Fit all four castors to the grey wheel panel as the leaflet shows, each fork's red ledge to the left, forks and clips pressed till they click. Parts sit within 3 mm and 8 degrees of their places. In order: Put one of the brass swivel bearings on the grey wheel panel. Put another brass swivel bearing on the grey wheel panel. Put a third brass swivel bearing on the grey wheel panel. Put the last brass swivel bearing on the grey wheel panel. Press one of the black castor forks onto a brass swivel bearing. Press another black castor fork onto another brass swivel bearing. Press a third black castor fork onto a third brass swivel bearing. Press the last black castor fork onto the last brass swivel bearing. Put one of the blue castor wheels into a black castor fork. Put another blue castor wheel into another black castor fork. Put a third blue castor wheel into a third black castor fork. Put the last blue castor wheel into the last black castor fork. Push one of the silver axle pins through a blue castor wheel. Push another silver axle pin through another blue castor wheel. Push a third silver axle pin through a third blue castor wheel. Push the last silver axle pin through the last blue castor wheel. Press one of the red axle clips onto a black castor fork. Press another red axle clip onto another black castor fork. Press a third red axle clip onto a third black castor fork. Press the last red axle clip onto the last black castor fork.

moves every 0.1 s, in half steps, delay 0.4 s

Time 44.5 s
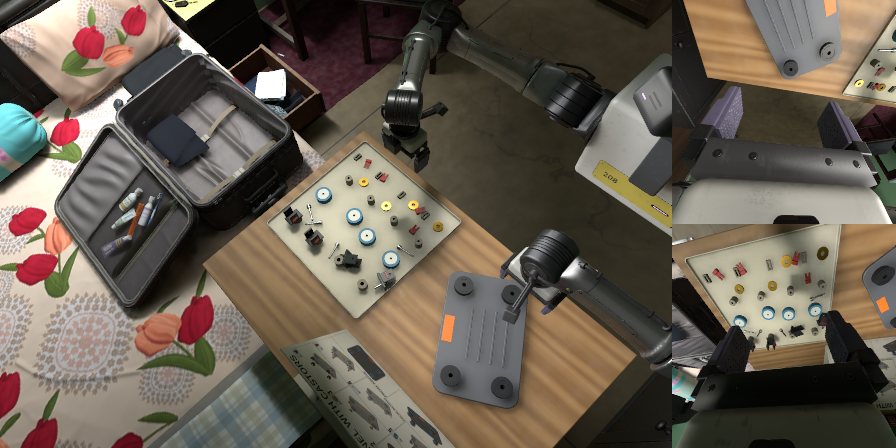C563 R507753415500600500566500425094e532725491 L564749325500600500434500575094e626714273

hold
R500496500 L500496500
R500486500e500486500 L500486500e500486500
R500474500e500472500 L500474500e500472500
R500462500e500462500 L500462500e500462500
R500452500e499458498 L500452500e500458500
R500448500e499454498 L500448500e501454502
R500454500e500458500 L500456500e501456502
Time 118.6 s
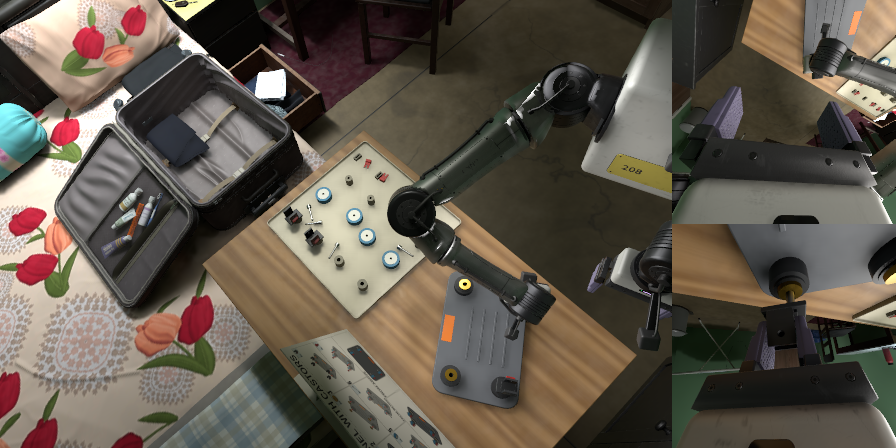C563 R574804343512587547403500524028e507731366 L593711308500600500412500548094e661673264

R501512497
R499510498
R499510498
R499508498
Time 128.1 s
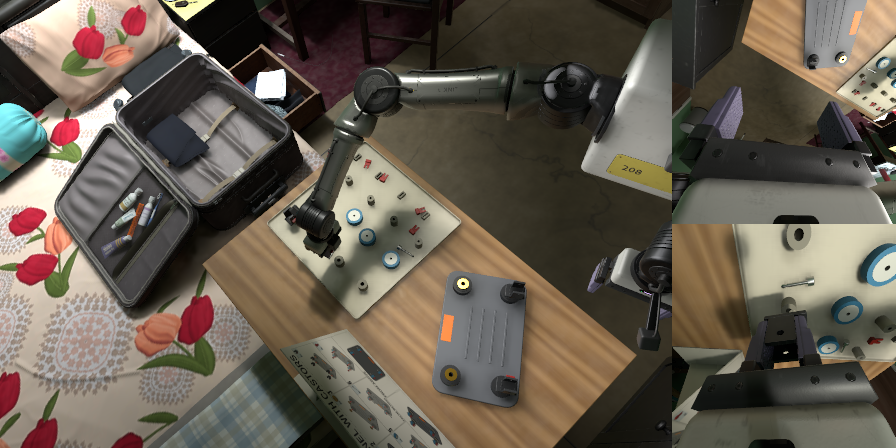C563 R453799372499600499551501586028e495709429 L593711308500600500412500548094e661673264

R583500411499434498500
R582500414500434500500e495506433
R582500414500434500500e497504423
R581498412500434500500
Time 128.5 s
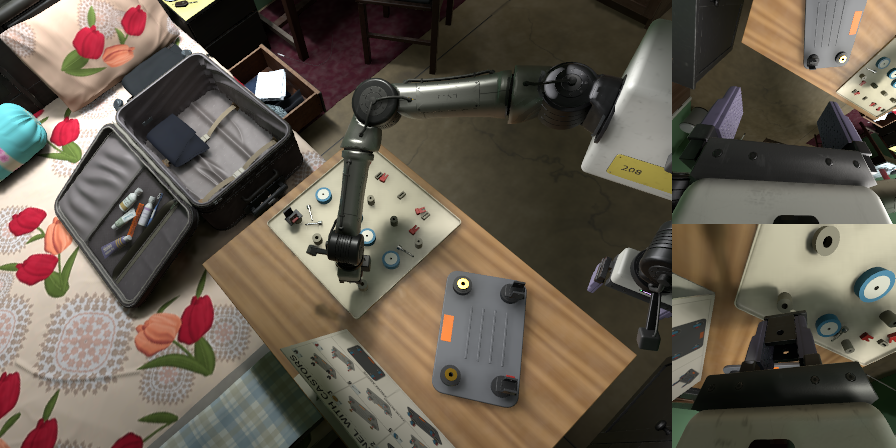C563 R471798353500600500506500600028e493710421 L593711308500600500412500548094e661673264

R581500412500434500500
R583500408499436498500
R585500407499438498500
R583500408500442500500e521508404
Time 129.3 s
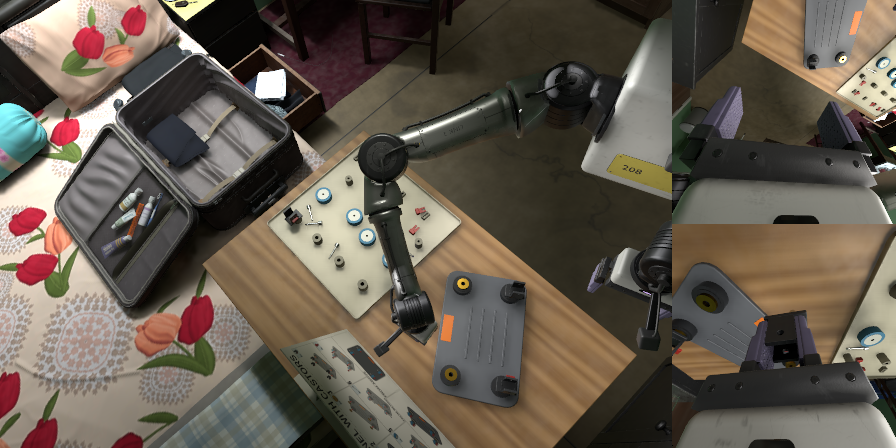C563 R510798311500600500417500556028e496715383 L593711308500600500412500548094e661673264

R539518458500482500500
R520518477498490501500
R507512492
R502504499
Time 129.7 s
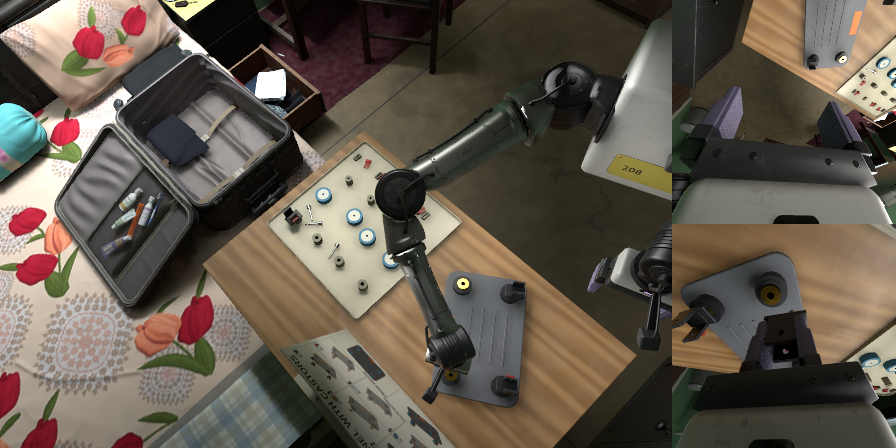C563 R526800294500600501404500529028e504718364 L593711308500600500412500548094e661673264

hold
hold
hold
hold
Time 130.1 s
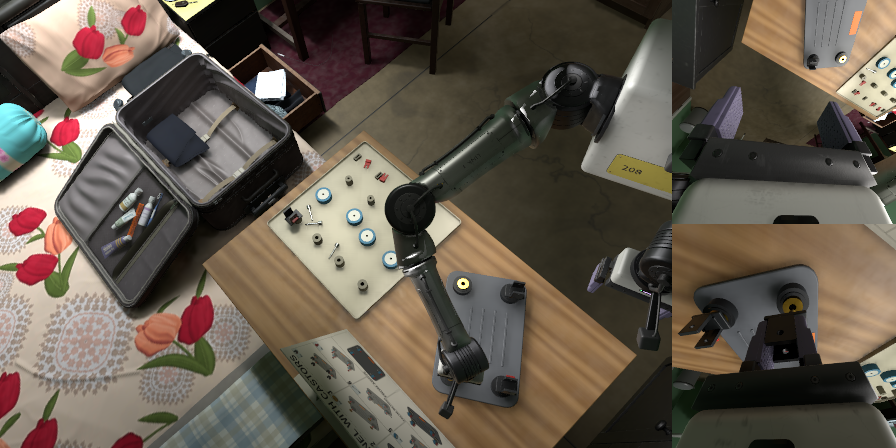C563 R529802291500600500403500524028e506720361 L593711308500600500412500548094e661673264

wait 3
R500502500
R500506500
R500510500500498500500
R499512503
R499512503498498501500
R498510501
R500510500
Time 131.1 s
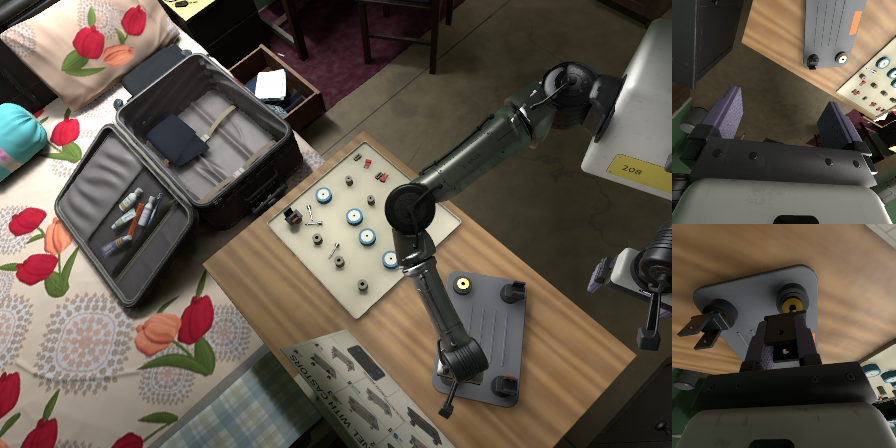C563 R529803291500600500403500524028e506720361 L593711308500600500412500548094e661673264

R500512500
R500512500
R500512500
R502510499
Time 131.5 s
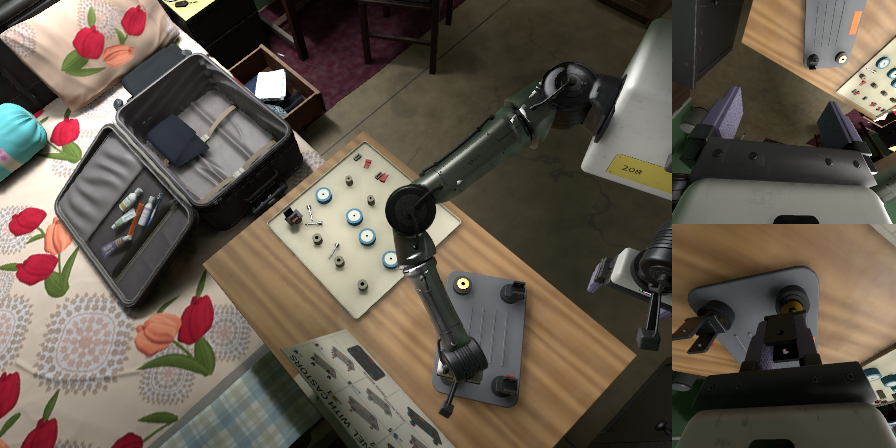C563 R529806292500600499403500523028e506722361 L593711308500600500412500548094e661673264

R500510500
R500510500
R502512499
R500512500e504500494
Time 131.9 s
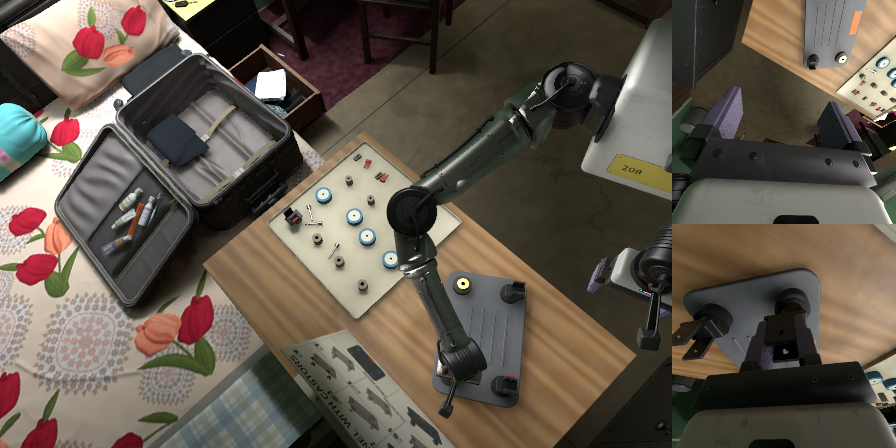C563 R529808292500600499403500523028e507723361 L593711308500600500412500548094e661673264

R499510498
R499504498
hold
hold
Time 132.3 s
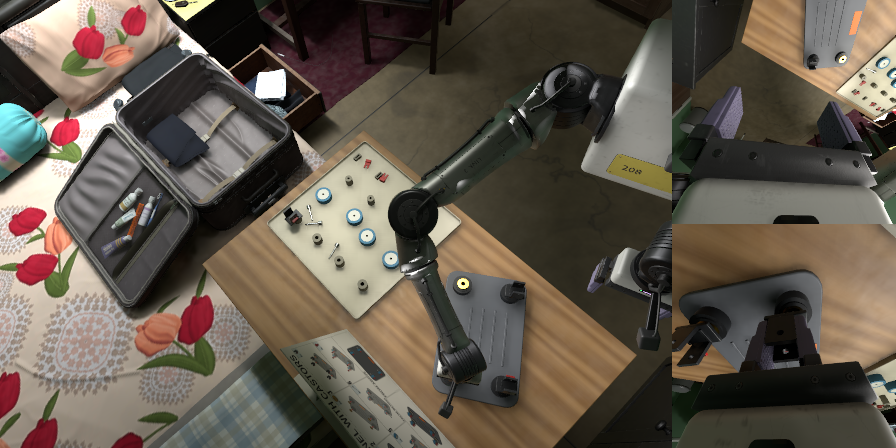C563 R529810292500600500403500523028e508725360 L593711308500600500412500548094e661673264

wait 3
R501498497
hold
hold
R499506498
R499512498
R501512497
R501516497
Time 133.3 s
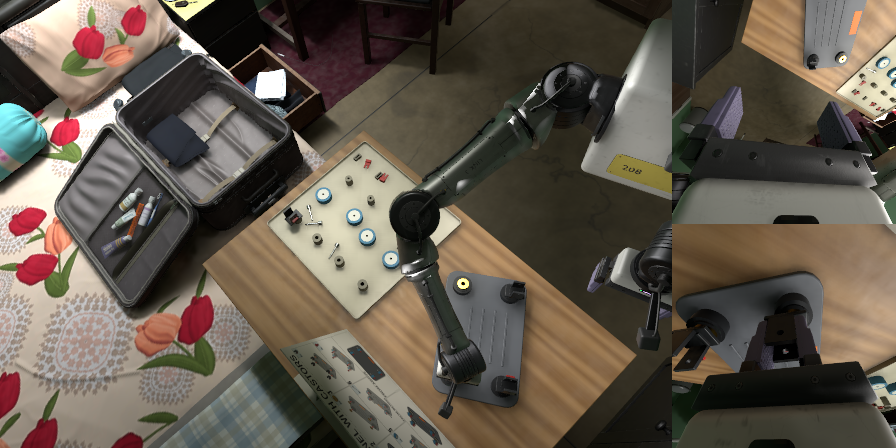C563 R529812292500600500403500523028e508724359 L593711309500600500412500548094e661673264

hold
hold
R501516497
hold
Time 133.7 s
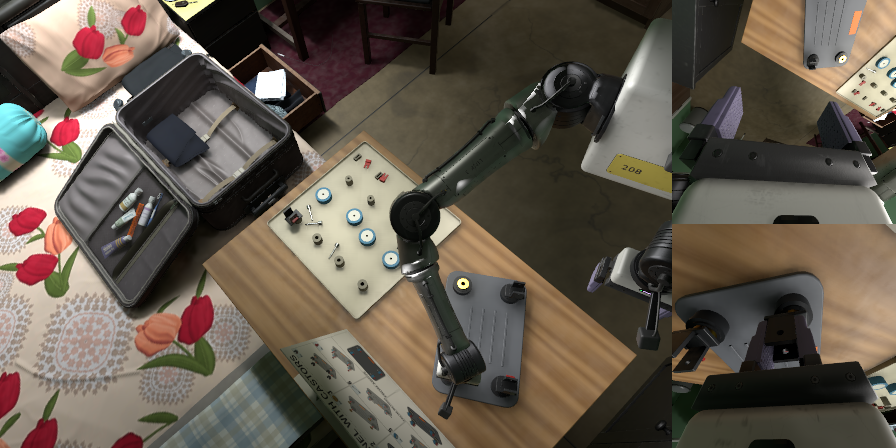C563 R529812292499600500403499523028e508725359 L593711309500600500412500548094e661673264

hold
R501508497
R501500497
R501498497
R501496497
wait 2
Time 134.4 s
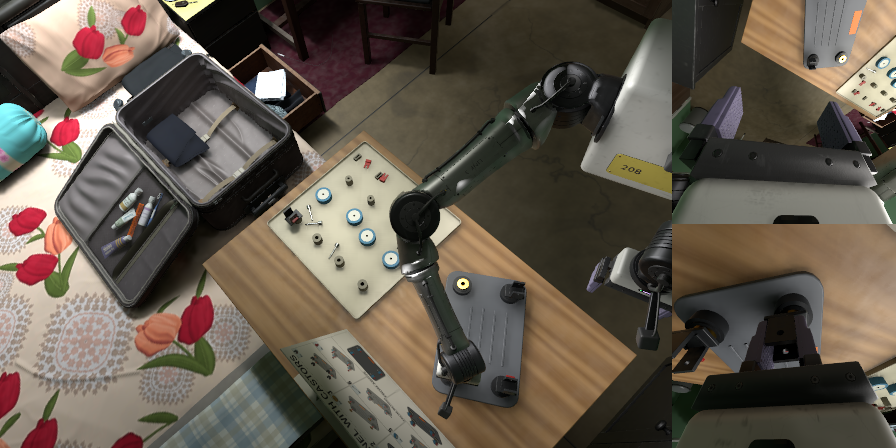C563 R529812292500600500403500523028e508725359 L593711309500600500412500548094e661673264

hold
hold
R499498498500500500511
hold
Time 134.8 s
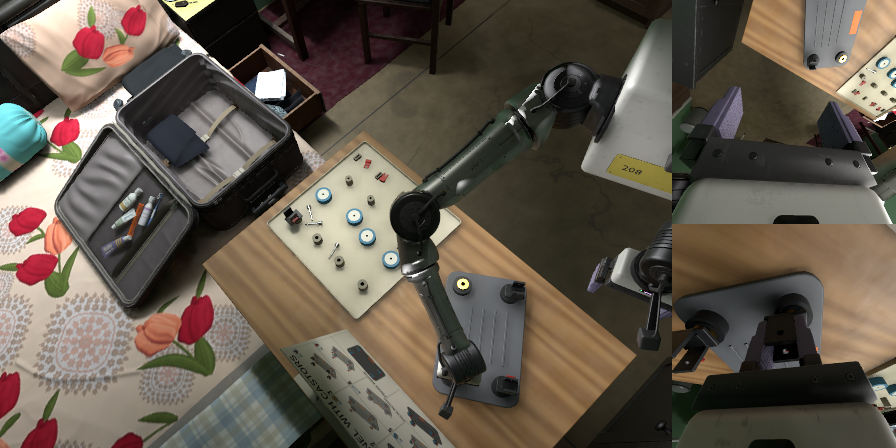C563 R529812292500600500403500523028e508725359 L593711309500600500412500548094e661673264

hold
R497498499
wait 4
R503500501
R501488502
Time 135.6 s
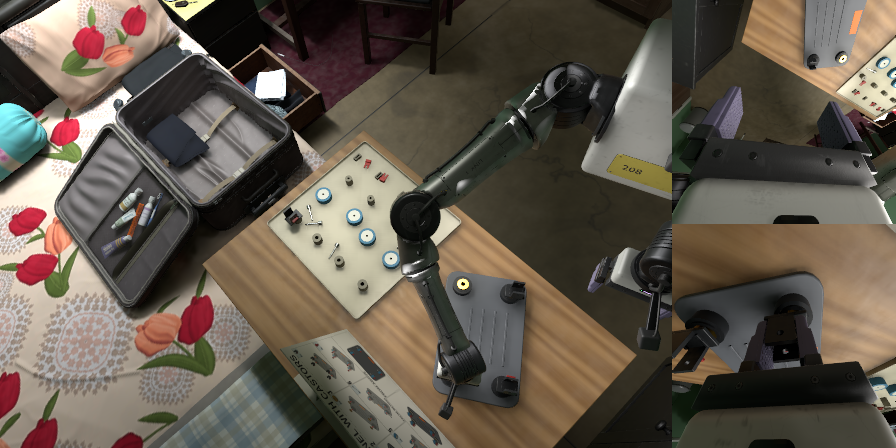C563 R529812291500600500403500523034e508725359 L593711308500600500412500548094e661673264

R499472503
R489450510500508500500
R477438525502518499510
R451450554504534498500
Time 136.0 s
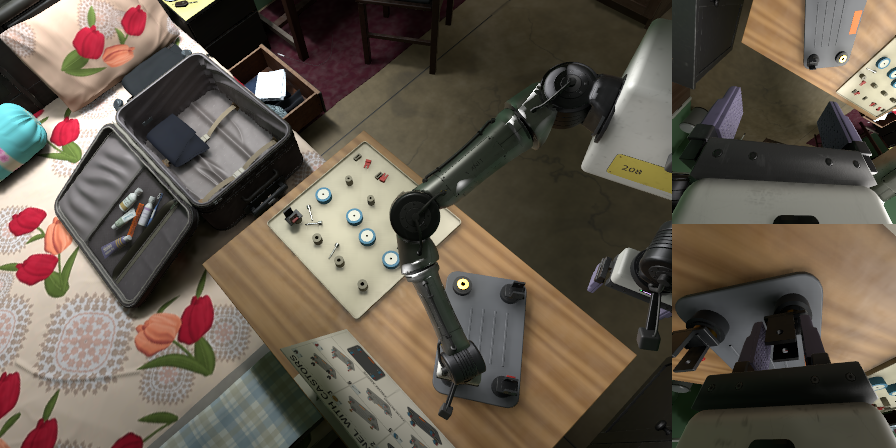C563 R529812291500600500403500523039e508725359 L593711308500600500412500548094e661673264

R428470579505550497500e459472582
R423486591505560497500e462478589
R425492587504566495500e469484590
R431498580506568495500
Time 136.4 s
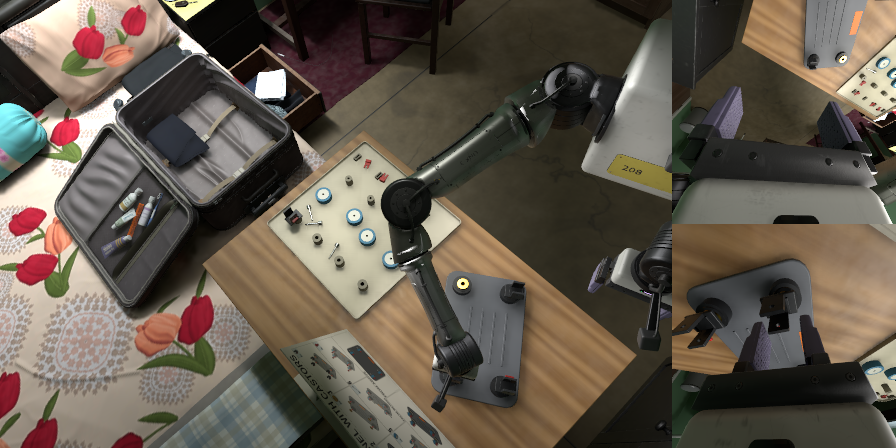C563 R523800297500600500407500536039e502718368 L593711308500600500412500548094e661673264

R434500574506566495500
R439500569504566495500
R440500567502566495500
R443500565502566495500
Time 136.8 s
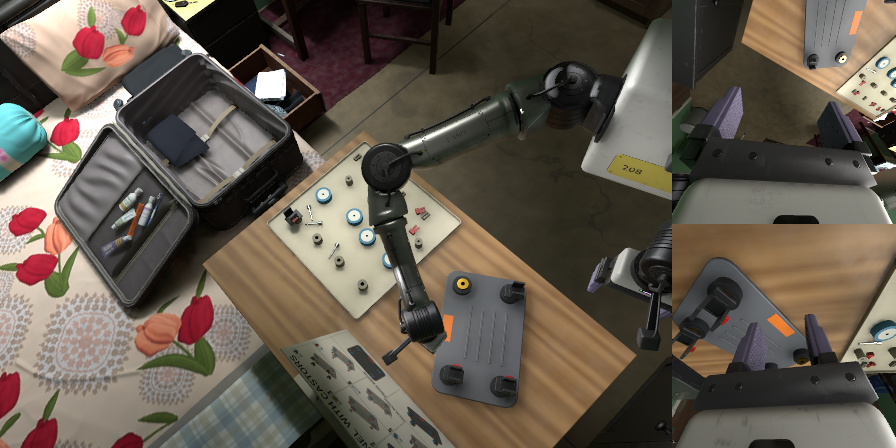C563 R507797316504600503434500575049e495714387 L593711308500600500412500548094e661673264

R445500564502566495500e496492558
R446500561501566493500e499490559
R445500559499566494500e500490558
R445500559499566494500
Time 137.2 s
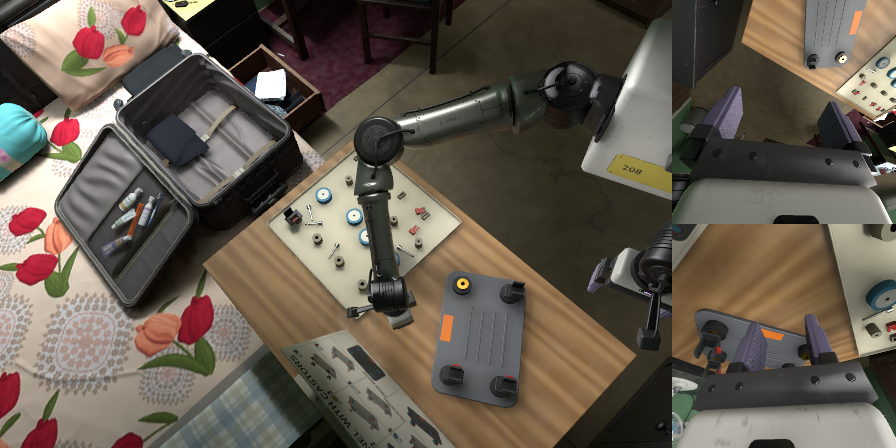C563 R494797331510600502479500598049e493714402 L593711308500600500412500548094e661673264

R446500557499566494500
R446500557497566495500
R446500557497566495500
R446500557495566496500
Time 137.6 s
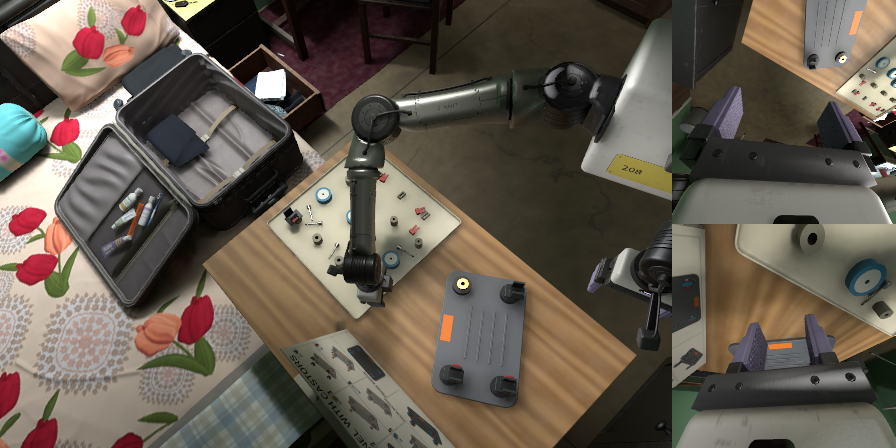C563 R483797342514599497523500597049e492712412 L593711308500600500412500548094e661673264

R446500557495566496500
R445500559495566496500
R443500560495566498500
R441500561495566498500
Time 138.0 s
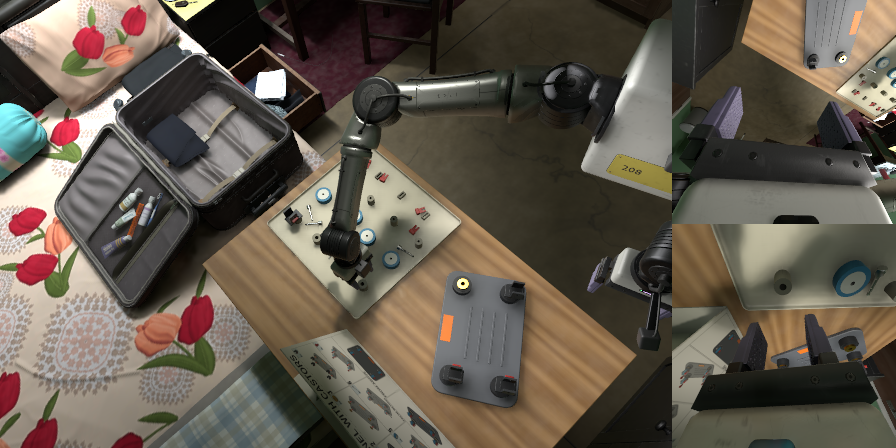C563 R471797354514598487567500574049e494711423 L593711308500600500412500548094e661673264

R440500562495566498500
R436498564494566501500
R435498567494566501500
R431500571494566501500
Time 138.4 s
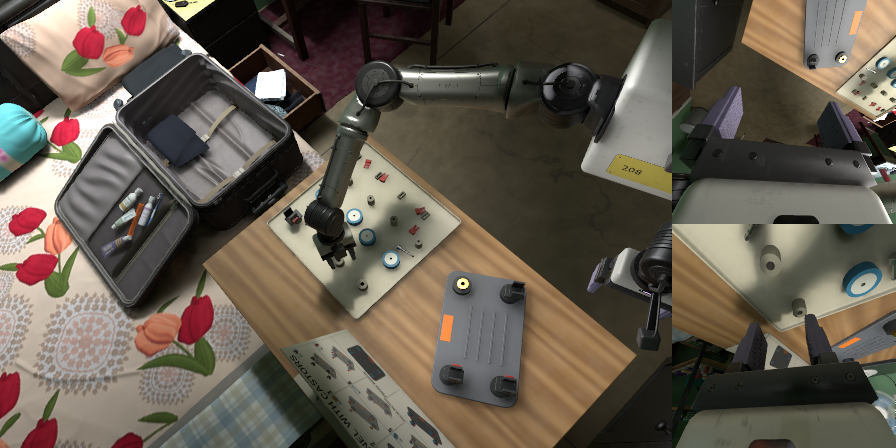C563 R459797367508597478595500532049e496709433 L593711308500600500412500548094e661673264

R428502575495566503500
R423504582495566503500
R421506587495564503500
R426510580496554505500e491508482
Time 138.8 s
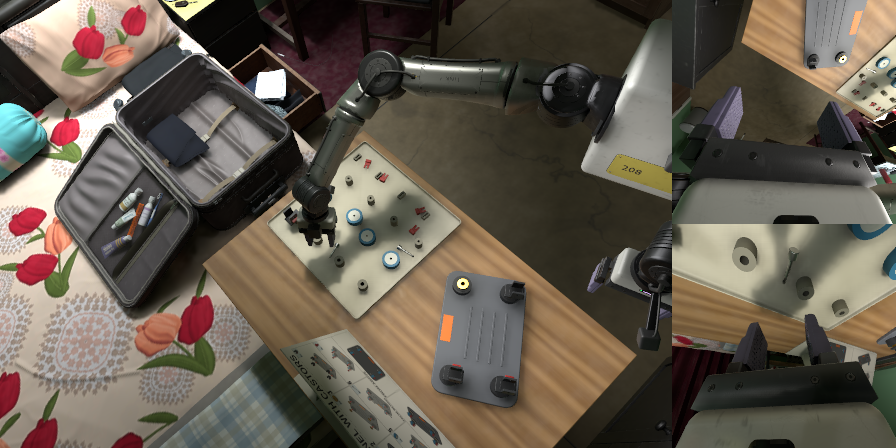C563 R443797384494596472597499476049e498708440 L593711308500600500412500548094e661673264

R436514568497542504500e490514471
R455514543499526503500e494520474
R476518528501514502500
R490512512501506502500
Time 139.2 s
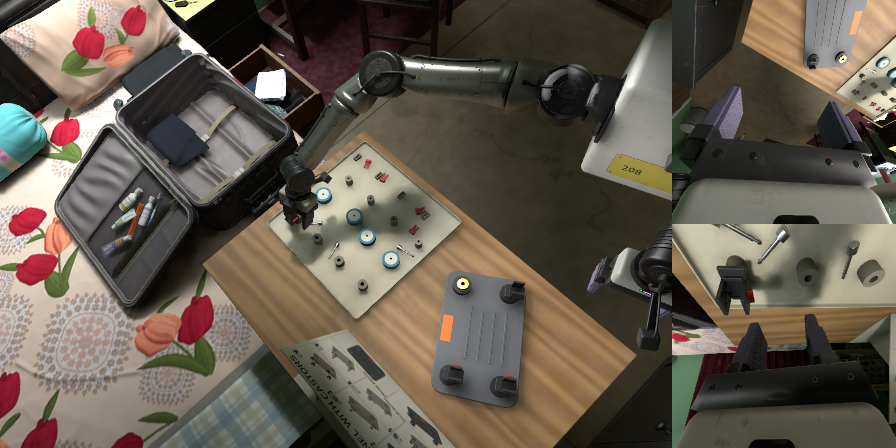C563 R426799402479595475576499435049e498709439 L593711309500600500412500548094e661673264

hold
hold
R501502497500500500500
R502502499
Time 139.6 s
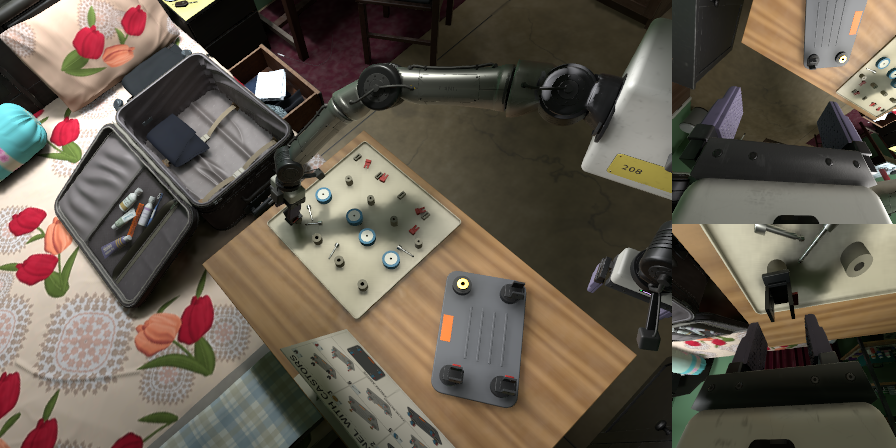C563 R419802408475594477566500425049e497712435 L593711308500600500412500548094e661673264

hold
hold
hold
R500504500
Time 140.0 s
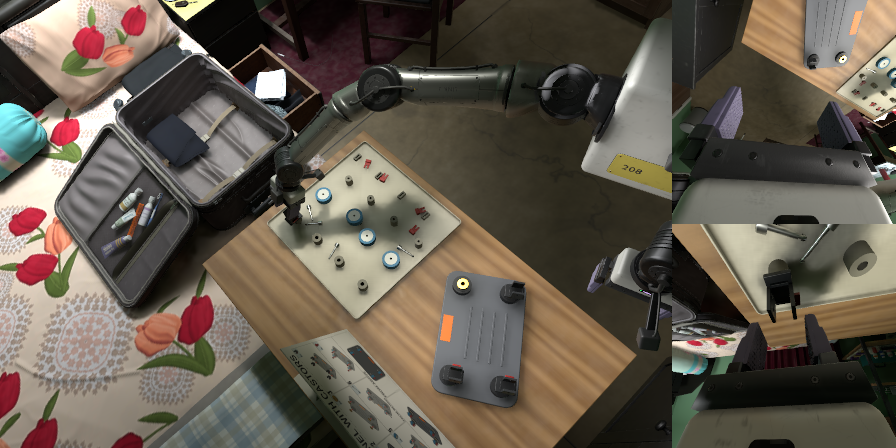C563 R419802408474594477566500425049e497713435 L593711308500600500412500548094e661673264

R502508499
R503518501
R503526501
R503528501
R501526502501502502500
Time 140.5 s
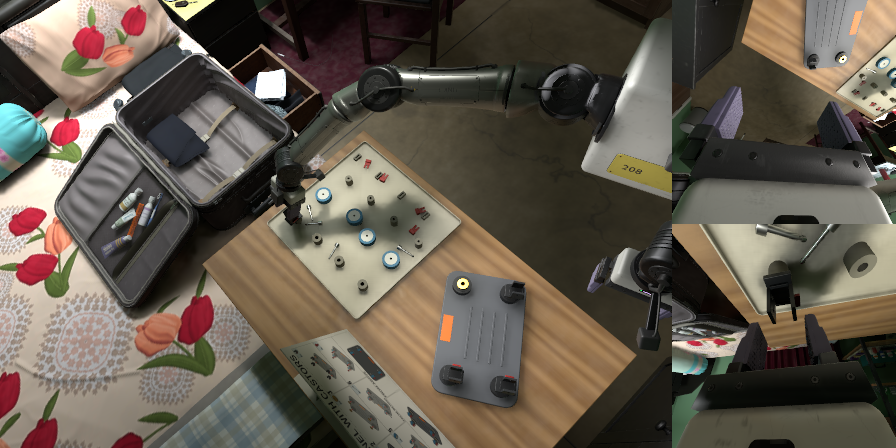C563 R419802408474594477566500425049e497713435 L593711308500600500412500548094e661673264

R500520500
R499512498500500500500
hold
R500502500
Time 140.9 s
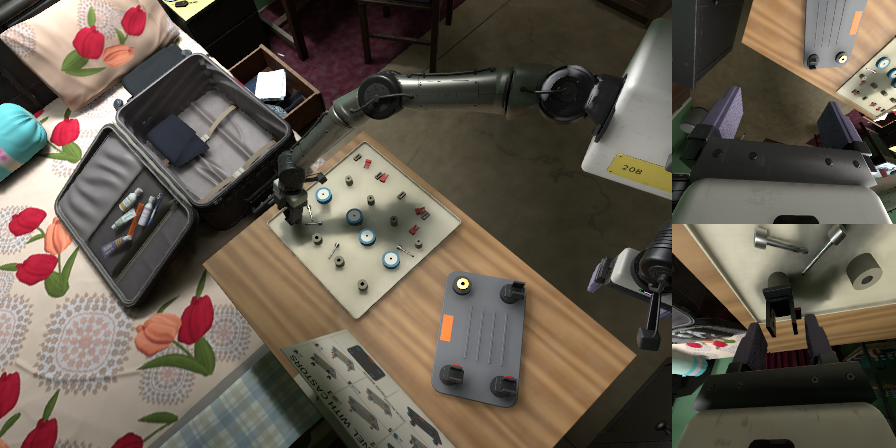C563 R420807408474594477566500425049e497716433 L593711308500600500412500548094e661673264

hold
R500500500500500500460
R500500500500500500460
R500500500500500500460
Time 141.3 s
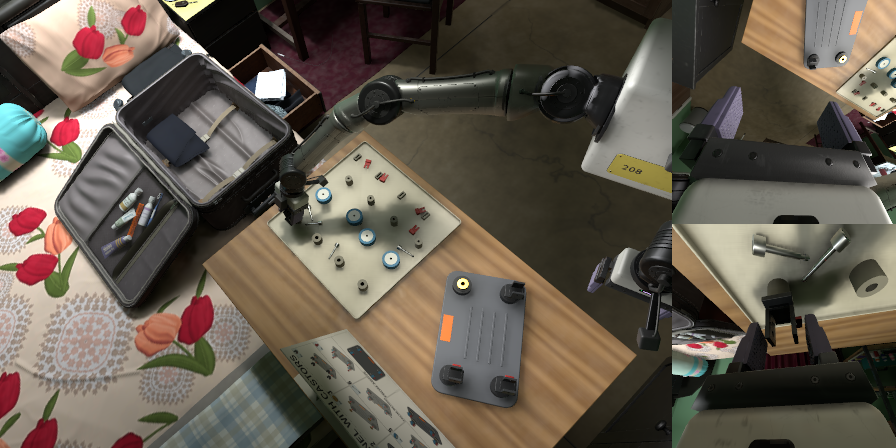C563 R420810408474594478566500425049e497718431 L593711308500600500412500548094e661673264

hold
R500500500500500500460
R500500500500500500462
hold
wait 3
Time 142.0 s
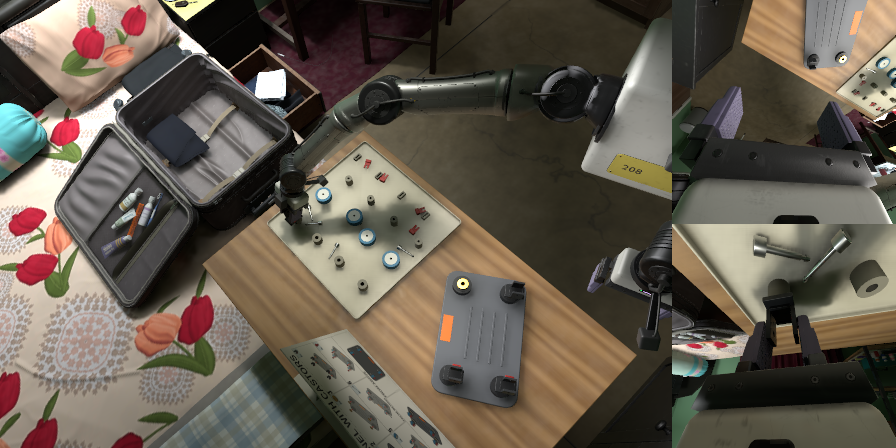C563 R420810408474594478566500425033e497718431 L593711308500600500412500548094e661673264

R500486500
R502470499
R511448495500494500500
R527432486500486500500
R561440469499474498500
R593458453499464498500
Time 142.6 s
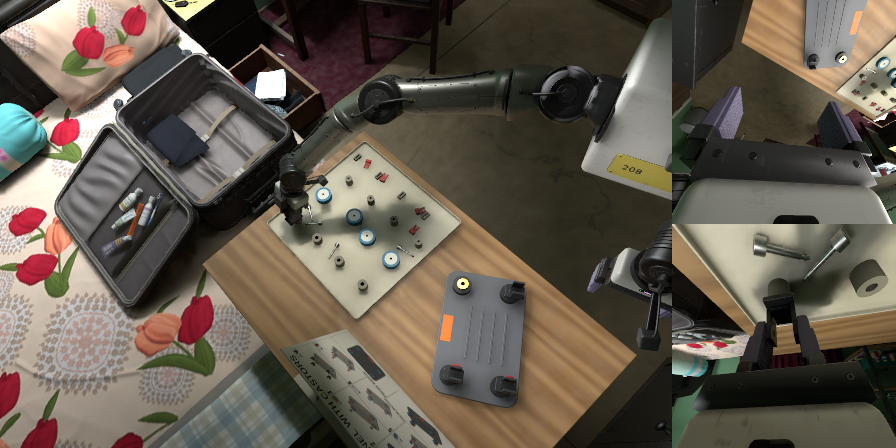C563 R420809408474594478566500425033e497717432 L593711308500600500412500548094e661673264

R610476442499454498500
R615486439499446498500
R616492441499440498500e518486531
R617496443499436498500e514494522
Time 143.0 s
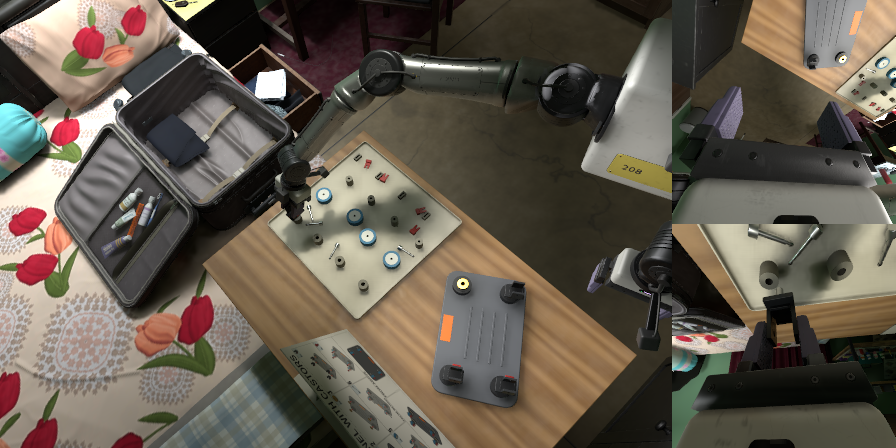C563 R426797405476594475573501432033e499707443 L593711308500600500412500548094e661673264

R617500443499434498500e508498512
R615502444500434500500e501498502
R613500445502432499500e496502493
R611500446501432497500e493506486
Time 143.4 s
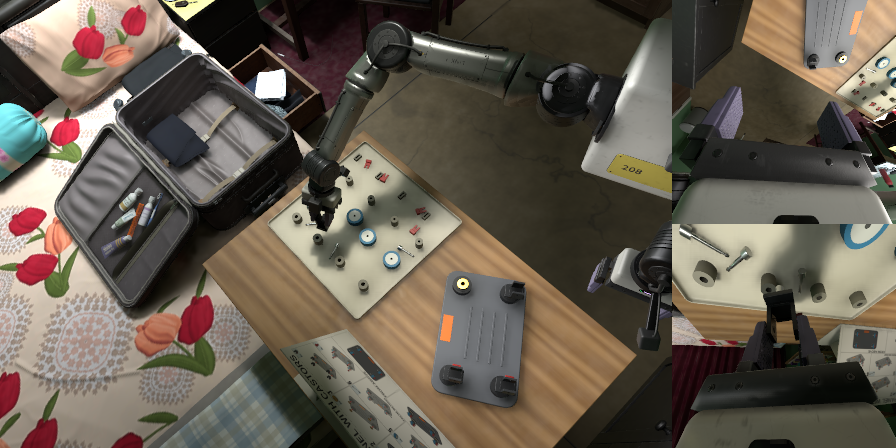C563 R450793393487594468593501464033e504701453 L593711308500600500412500548094e661673264

R611502446499432498500e487510480
R611502448499432498500e484512472
R612502447501432497500
R612500447500434500500
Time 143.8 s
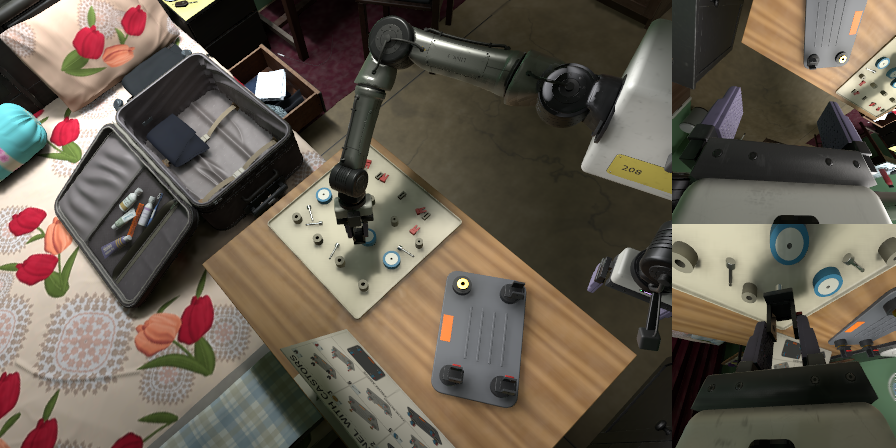C563 R475792381503594466599501513033e505701455 L593711308500600500412500548094e661673264

R614500446500438500500
R614502446502440499500e472524436
R612502447502444499500e474528421
R608504447499450498500e475526416
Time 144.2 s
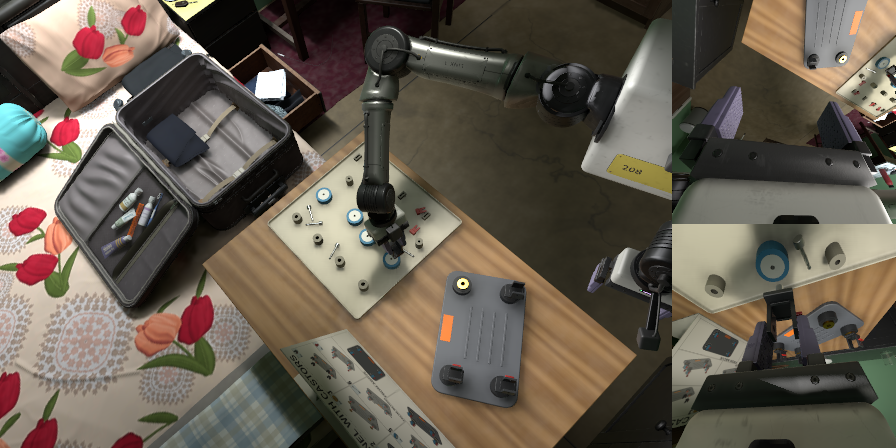C563 R502793368522594474576500565033e501704446 L593711308500600500412500548094e661673264

R598510455499462498500
R583512460500472500500
R554516475500482500500
R528518488500490500500
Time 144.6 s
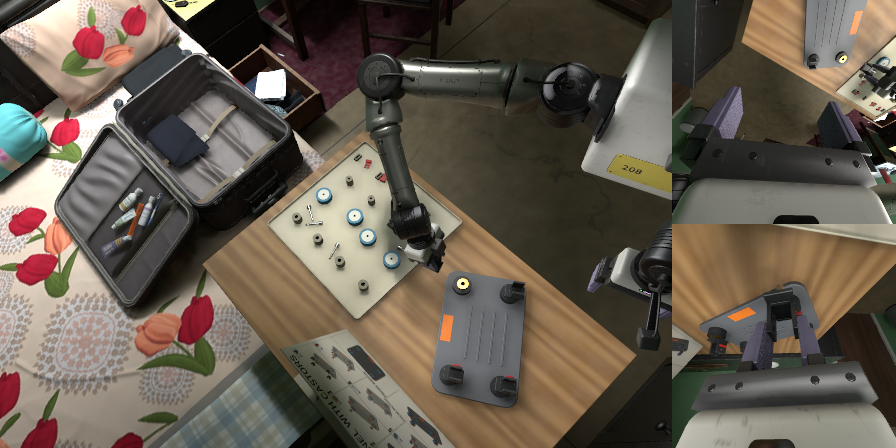C563 R527793357531594486542500591033e495710430 L593711308500600500412500548094e661673264

R510512497
hold
hold
hold
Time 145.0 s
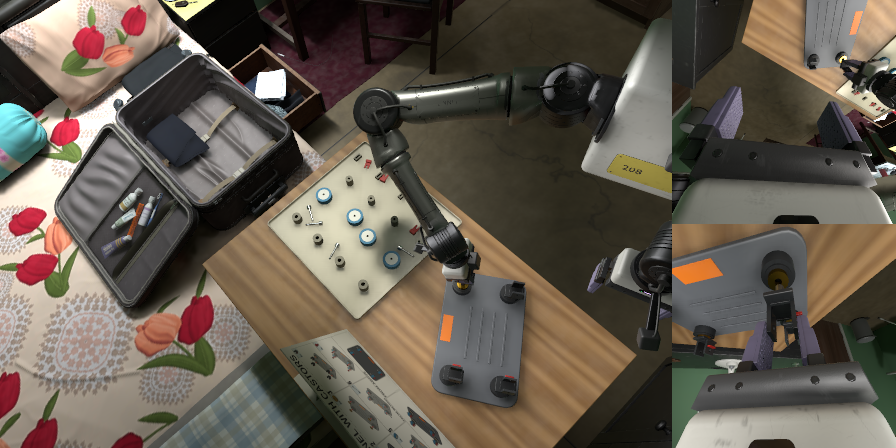C563 R542796350533594492524500597033e494715419 L593711308500600500412500548094e661673264

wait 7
R500504500
R497508499
R497512499
R500512500
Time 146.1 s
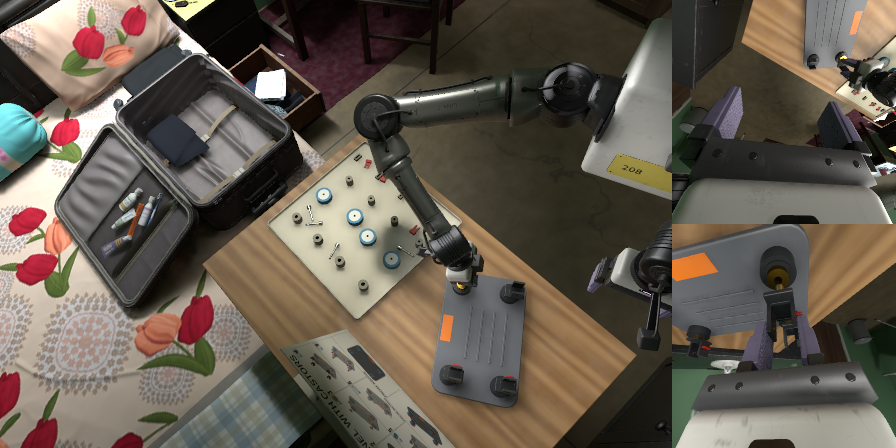C563 R543797350533594492523500597033e494716417 L593711308500600500412500548094e661673264

R500512500501500502500
R497510499
R499510498
R500510500
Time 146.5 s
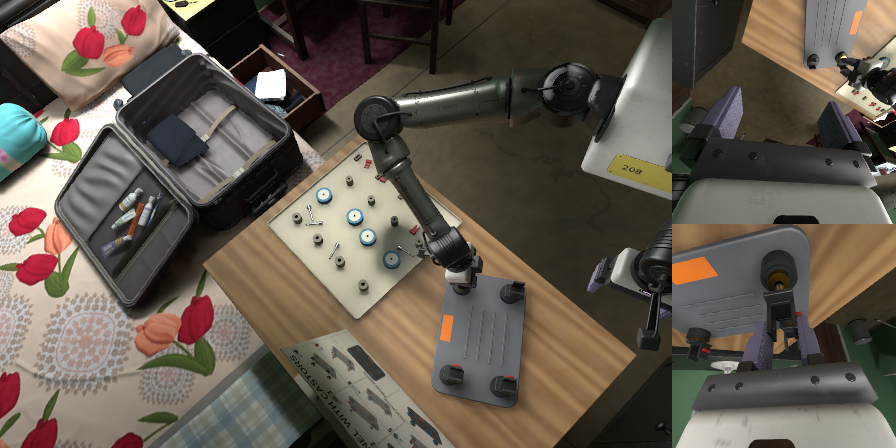C563 R543800350533594493523500597033e494717416 L593711308500600500412500548094e661673264

R500512500
R500512500
R502512499
R502512499
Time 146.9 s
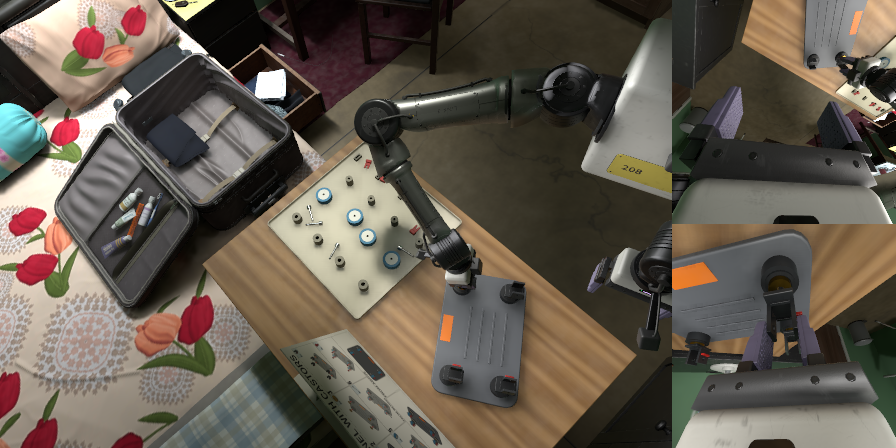C563 R543802349532594493523499597033e494718415 L593711308500600500412500548094e661673264

R500512500
R500510500
R502510499
hold
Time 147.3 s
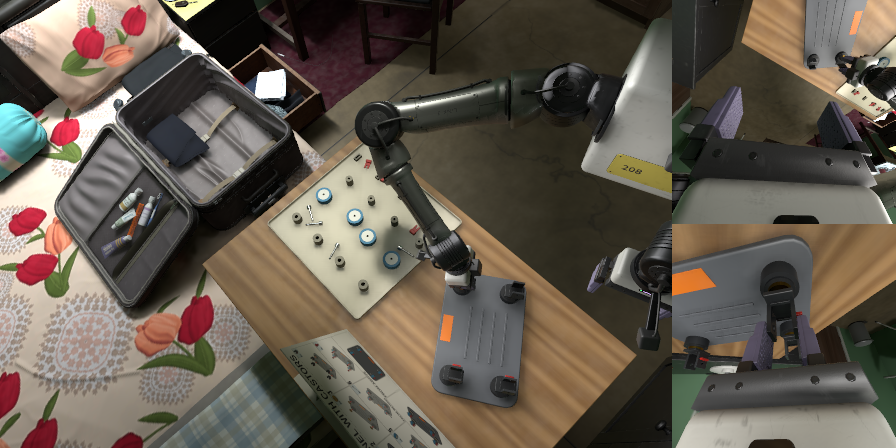C563 R543804350532594493523499597033e494719415 L593711308500600500412500548094e661673264

R500500500
hold
hold
hold
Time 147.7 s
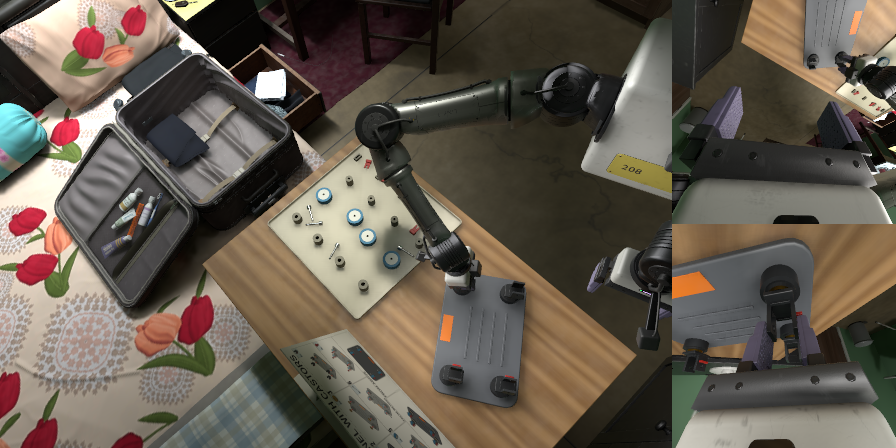C563 R542805350532594493523499597033e494720414 L593711309500600500412500548094e661673264

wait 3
R502506499
R502508499
R502510499
hold
hold
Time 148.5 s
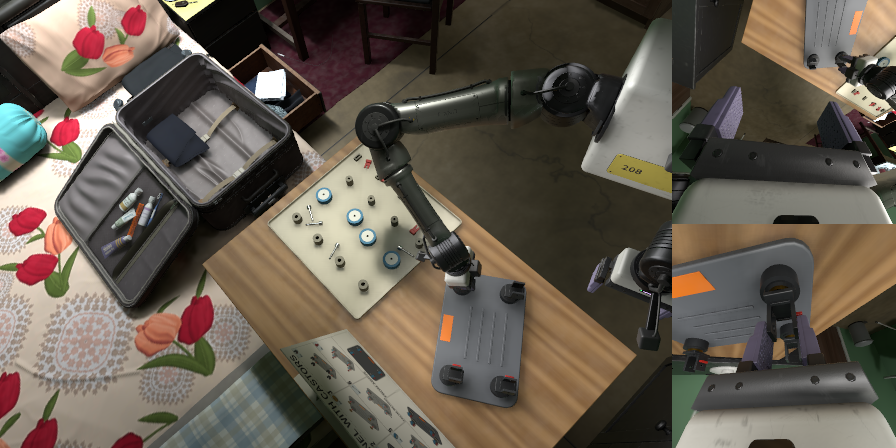C563 R542805350532594493523499597033e494720414 L593711308500600500412500548094e661673264

R502490499
R502472499
R502458499
R502458499
R500474500
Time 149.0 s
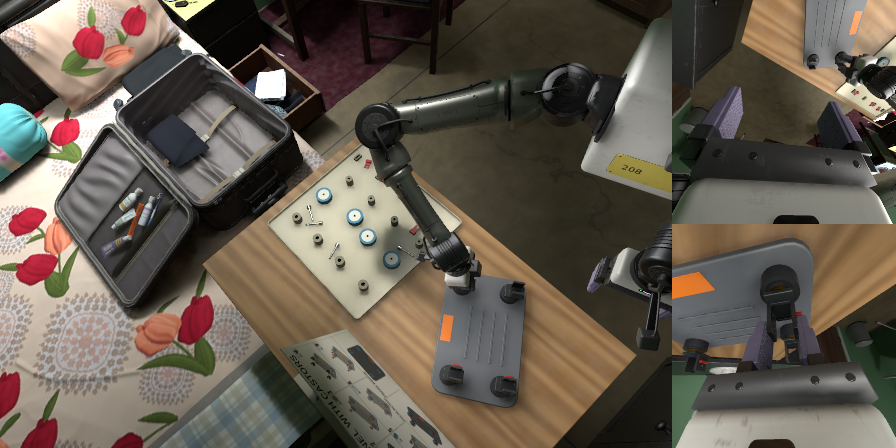C563 R542805350532594493523499597033e494720414 L593711308500600500412500548094e661673264

hold
hold
hold
hold
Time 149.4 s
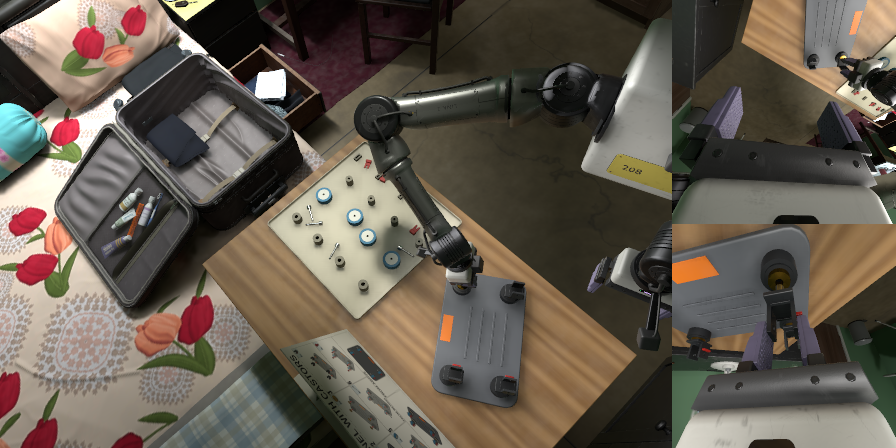C563 R543797350532594493523499597033e494716417 L593711308500600500412500548094e661673264

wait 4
R500502500
R500508500
R501512502499500503500
R501512502500500504500
R500510500
R500510500
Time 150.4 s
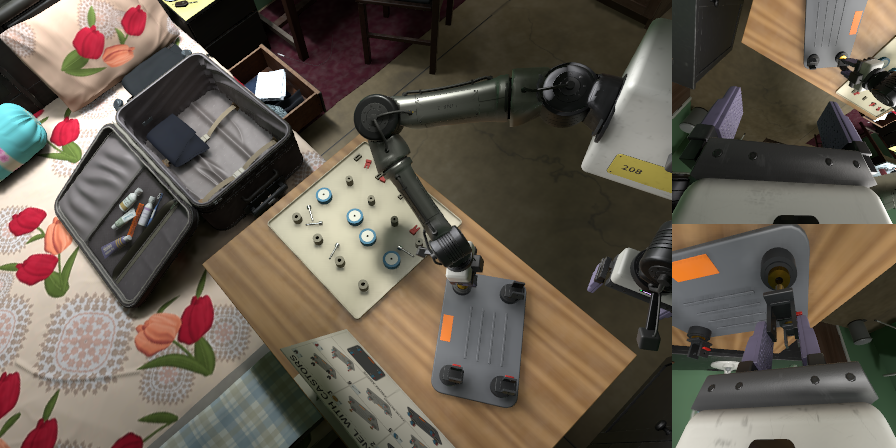C563 R543797349532594493523499597033e494716417 L593711308500600500412500548094e661673264

R500512500
R500512500
R498512501
R498510501
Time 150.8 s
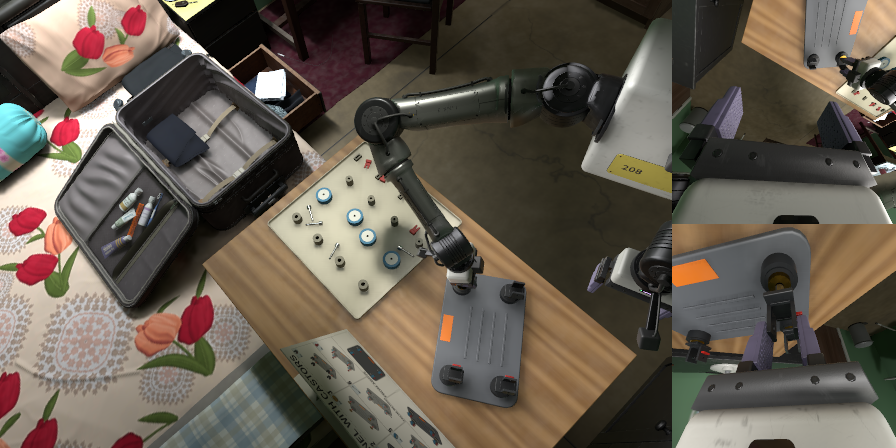C563 R543800349531595493523500597033e494718416 L593711308500600500412500548094e661673264

R500510500
R502512499
R500512500
R500512500
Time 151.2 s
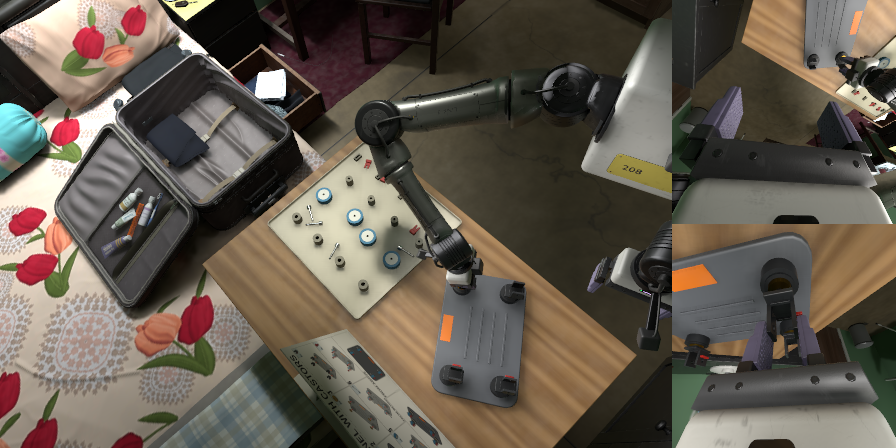C563 R543803350530595493523500597033e494719415 L593711308500600500412500548094e661673264

R500512500
R500508500
R500500500
hold
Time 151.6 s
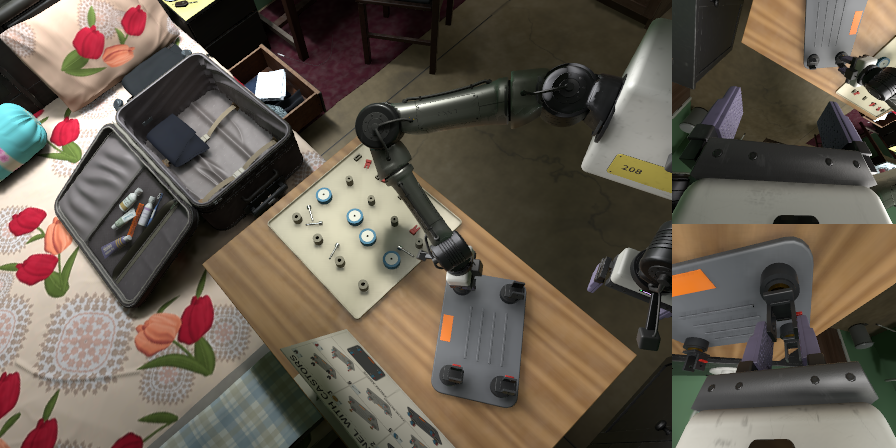C563 R543805350531595493523500597033e494720415 L593711308500600500412500548094e661673264

hold
hold
hold
hold
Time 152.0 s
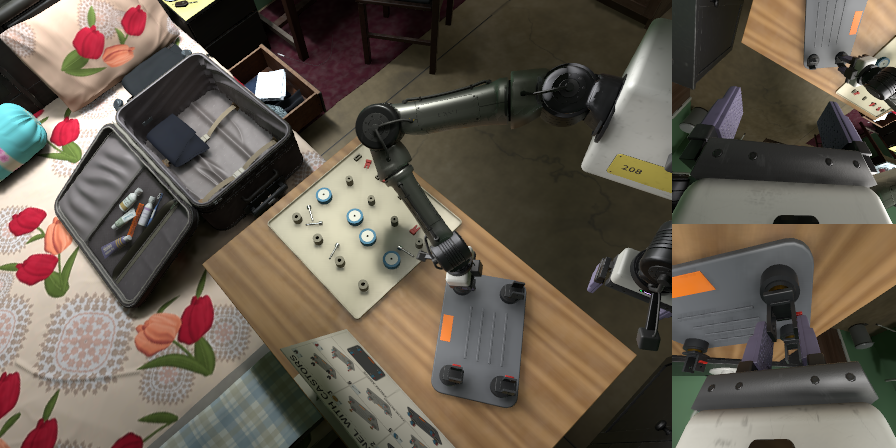C563 R543805350531595493523500597033e494720415 L593711308500600500412500548094e661673264

R500502500
R502506499
R502508499
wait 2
R502490499
R502472499
R500458500
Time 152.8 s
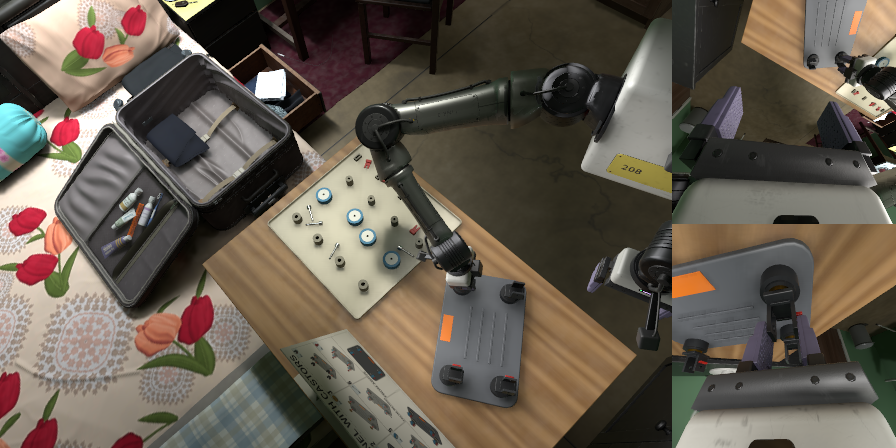C563 R543806350530595493523500597033e494720414 L593711308500600500412500548094e661673264

R500458500
R500474500
hold
hold
